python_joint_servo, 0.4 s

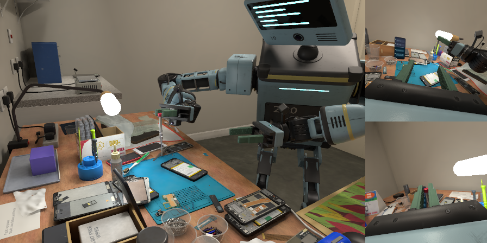R joints 28 84 -11 132 -38 -54 -70, 551 -420 962, 97 -11 21, -12 -99 0, 13. L joints 126 8 -113 109 -27 -47 -60, 492 -194 898, 51 -86 -1, -86 -51 0, 60. Torso joints 283. Camera 1232 -104 1169, -90 -33 -30, -34 94 0
right.servo_j([0.490, 1.458, -0.187, 2.298, -0.671, -0.936, -1.218])
right.gripper.move(0.013)
left.servo_j([2.205, 0.132, -1.968, 1.905, -0.477, -0.824, -1.048])
left.gripper.move(0.060)
torso.move(0.283)

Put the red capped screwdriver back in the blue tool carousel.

right.servo_j([0.621, 1.290, -0.255, 2.263, -0.600, -1.151, -1.476])
right.gripper.move(0.000)
